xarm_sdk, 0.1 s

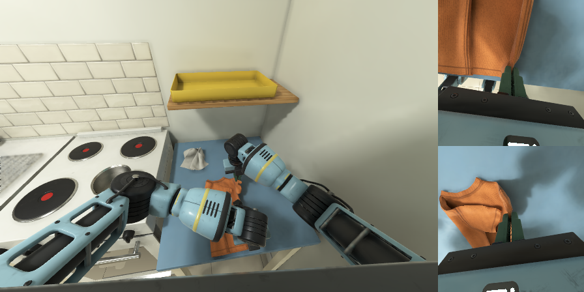R 525 -112 888, 1 -11 -99, 8 -99 11, 5. L 291 -122 850, 21 -12 -97, 9 -99 14, 3. Base. Head -3 40. Camera 101 -4 1449, 76 -4 -64, -5 -100 0
right.set_servo_cartesian([525.4, -112.4, 888.2, 173.7, -0.3, 4.5])
right.set_gripper_position(35)
left.set_servo_cartesian([291.4, -122.4, 850.3, 171.6, -11.5, 6.8])
left.set_gripper_position(21)
base.move(0.0, 0.0, 0.0)
head.move(-2.8, 40.1)

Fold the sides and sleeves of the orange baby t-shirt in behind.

right.set_servo_cartesian([523.4, -89.5, 892.7, 172.3, -1.7, 0.5])
right.set_gripper_position(50)
left.set_servo_cartesian([289.9, -112.3, 852.9, 170.0, -11.7, 7.1])
left.set_gripper_position(0)
base.move(-0.1, 0.1, 0.0)
